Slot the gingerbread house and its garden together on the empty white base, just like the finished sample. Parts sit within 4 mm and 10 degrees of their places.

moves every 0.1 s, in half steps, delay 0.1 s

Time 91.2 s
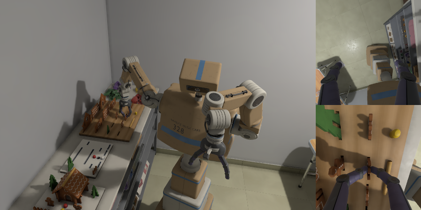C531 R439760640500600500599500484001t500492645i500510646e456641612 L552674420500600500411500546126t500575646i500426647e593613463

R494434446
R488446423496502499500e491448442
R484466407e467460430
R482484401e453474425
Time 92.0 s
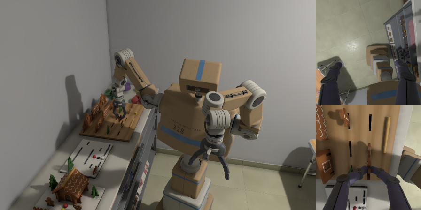C531 R433744606500600498599499483001t500492645i500510646e450623586 L551674420500600500411500546126t500575646i500426647e593613463

R483506397
R483504399e487500474
R483504399496500501500e485502473
R483504399e479506466
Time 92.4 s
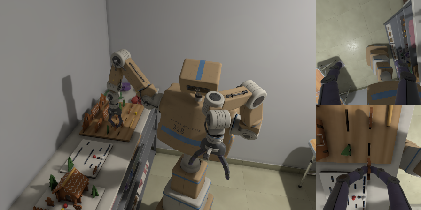C531 R429746583501600497599498483001t500492645i500510646e446622579 L551674420500600500411500546126t500575646i500426647e593613463

R483506399496502499500e478514481
R483506399e479522506
R483506397496500501500e471534516
R483504397e464540503
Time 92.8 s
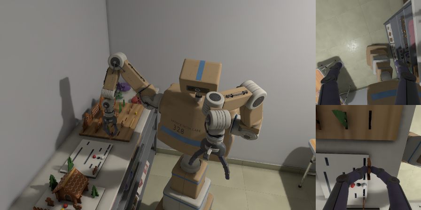C531 R425748560502600495598498482001t500492645i500510646e442625575 L552674420500600500411500546126t500575646i500426647e593613463

R481504397496500501500
R481506397496500501500
R483512397496500501500
R485516405e467530430
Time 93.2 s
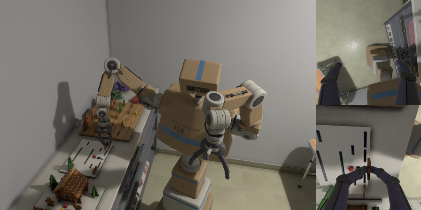C531 R421750538501600493598498482001t500492645i500510646e434632570 L551674420500600500411500546126t500575646i500426647e593613463

R487522412496500501500
R490524432
R496526460
R499522482496500501500
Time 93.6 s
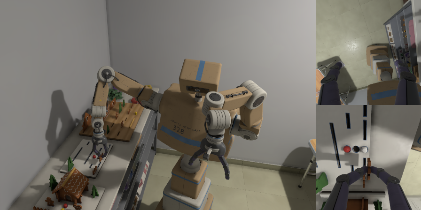C531 R418755520501600492598497482001t500492645i500510646e428639556 L551674420500600500411500546126t500575646i500426647e593613463

hold
hold
R504496501
hold
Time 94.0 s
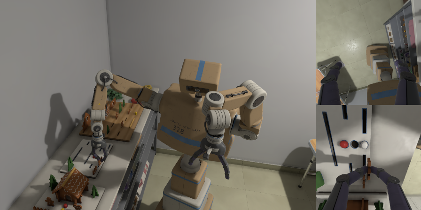C531 R417759516501600491598497482001t500492645i500510646e426642554 L552674420500600500411500546126t500575646i500426647e593613463

R498498501499498498500
R488502503498498494500
R485506506498498494500
R489506507
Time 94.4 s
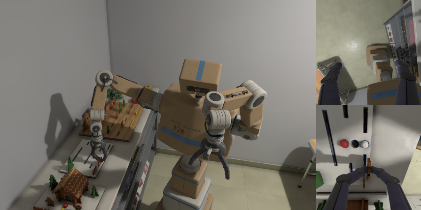C531 R416759516503599490598495483001t500492645i500510646e426643554 L552674420500600500411500546126t500575646i500426647e593613463

R495504503
R498504501500500500500
R502504501
R502504501
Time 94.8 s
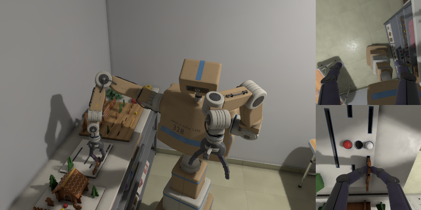C531 R414761517505599490598494483001t500492645i500510646e425645554 L552674420500600500411500546126t500575646i500426647e593613463

R503504503
R503502505
R503500505502500499500
R502500499508500498500
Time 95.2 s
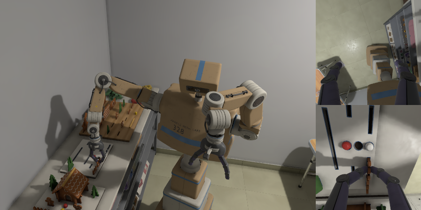C531 R414763517505599490598494483001t500492645i500510646e424646554 L551674420500600500411500546126t500575646i500426647e593613463

R501502496512500499500
R503504495512500499500
R503504497508500498500
hold
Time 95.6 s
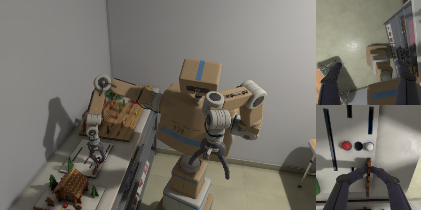C531 R414764517506600496598494483001t500492645i500510646e424647548 L552674420500600500411500546126t500575646i500426647e593613463

hold
hold
hold
Rt500505498i500490496
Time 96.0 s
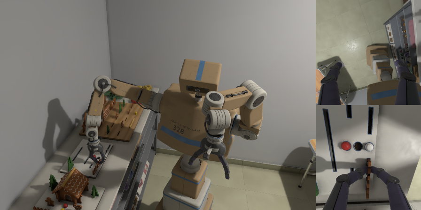C531 R414765517507600499598493483001t500492645i500510646e424647547 L552674420500600500411500546126t500575646i500426647e593613463

Rt500501500i500498500
Rt500498500i500502500
Rt500496500i500504500
Rt500492500i500507500
Rt500491500i500508500
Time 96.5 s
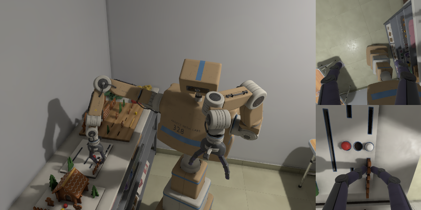C531 R414765517507600499598493483007t500489646i500513646e424647547 L552674420500600500411500546126t500575646i500426647e593613463

Rt500494500i500505500
Ri500502500
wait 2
R502490501
R502474501
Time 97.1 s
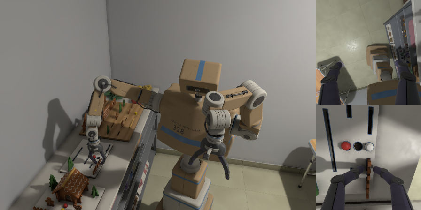C531 R414765517507600499598493483020t500482646i500518646e424647547 L552674420500600500411500546126t500575646i500426647e593613463

R503458503
R504450514501500502500
R505448534
R506454561e518464551
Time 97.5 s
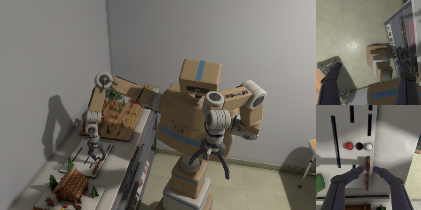C531 R414757518506600499598494483020t500482646i500518646e426642550 L552674420500600500411500546126t500575646i500426647e593613463

R508466585e519468563
R509476597502500501500e520476569
R511482603e526478566
R511486605e529478561
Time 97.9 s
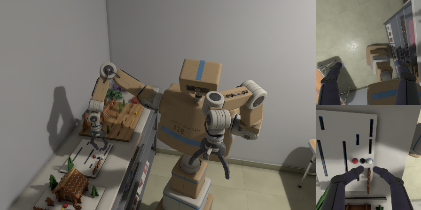C531 R414750535505600498598495483020t500482646i500518646e431635565 L552674420500600500411500546126t500575646i500426647e593613463

R511488603501500502500e530480552
R509490605
R509490605502500501500
R512490608
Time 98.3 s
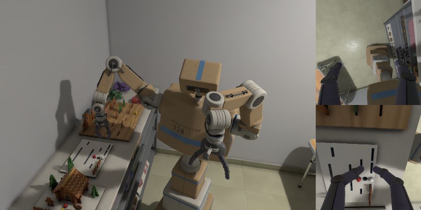C531 R416748557504600498598496483020t500482646i500518646e438630578 L552674420500600500411500546126t500575646i500426647e593613463

R512490607502500501500
R510490607
R509490605502500501500
R509490605
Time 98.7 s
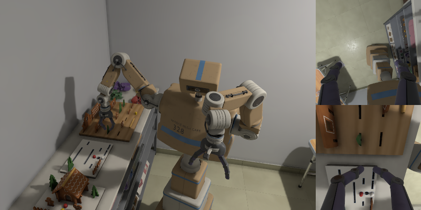C531 R417746581503600499598496483020t500482646i500518646e445627587 L552674420500600500411500546126t500575646i500426647e593613463

R509490605502498501500
R509490605
R511490603501500502500
R511490605
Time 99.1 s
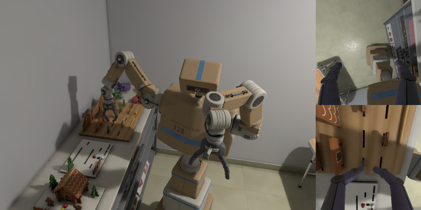C531 R419745604503600499599497484020t500482646i500518646e450627594 L552674420500600500411500546126t500575646i500426647e593613463

R509492605503500503500
R509496605
R510502601
R510510591501500502500
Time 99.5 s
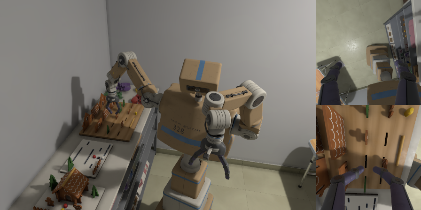C531 R420744627501600500599499484020t500482646i500518646e453631601 L552674420500600500411500546126t500575646i500426647e593613463

R507518573
R506522546502500501500
R504520522
R502510508
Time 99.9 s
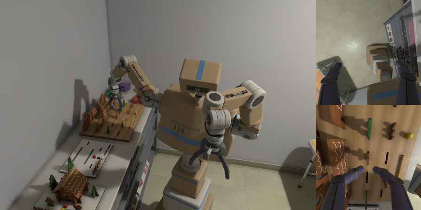C531 R421748642501600499599499484020t500482646i500518646e452640608 L552674420500600500411500546126t500575646i500426647e593613463

R502500501
hold
hold
R502512501
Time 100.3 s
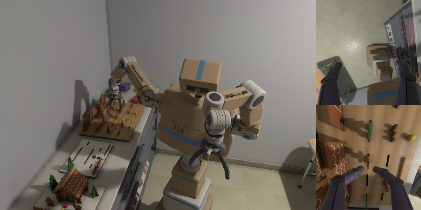C531 R421750643500600500599500484020t500482646i500518646e452641608 L552674420500600500411500546126t500575646i500426647e593613463

R502526501
R502536499
R502540499
R502534499500500500500
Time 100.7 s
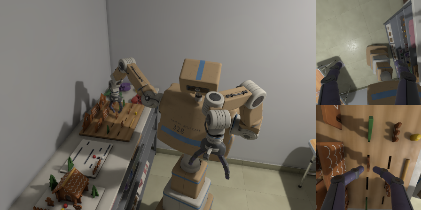C531 R421755643500600500599500484020t500482646i500518646e451645610 L552674420500600500411500546126t500575646i500426647e593613463

R502524501
R504512501
hold
hold
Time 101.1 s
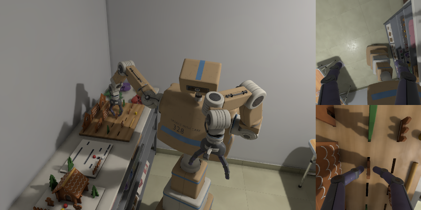C531 R421761643501600500599499484020t500482646i500518646e449650611 L552674420500600500411500546126t500575646i500426647e593613463

hold
Rt500504500i500495500
hold
Rt500504500i500495500
Rt500504500i500495500
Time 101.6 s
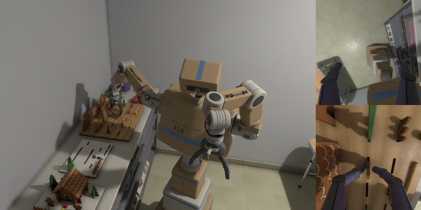C531 R421761643501600500599499484015t500484646i500516647e449649611 L552674420500600500411500546126t500575646i500426647e593613463

Rt500504500i500495500
Rt500504500i500495500
Rt500504500i500495500
Rt500501500i500499499
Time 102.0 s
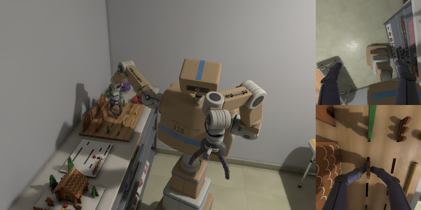C531 R421761643501600500599499484005t500489646i500511647e449649611 L552674420500600500411500546126t500575646i500426647e593613463

Rt500504498i500493497
Rt500508496i500487494
Rt500510495i500484492
hold
